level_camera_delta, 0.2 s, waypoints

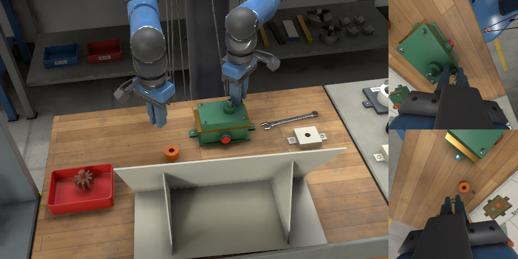R -121 732 789, 0 100 0, 78 0 -63, 12. L 89 748 890, 0 100 0, 59 0 81, 20. Base. Camera 839, -3 70 72, 100 4 0

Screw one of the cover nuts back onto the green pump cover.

R500500500500500500488 L499499501500393500499 B500499500
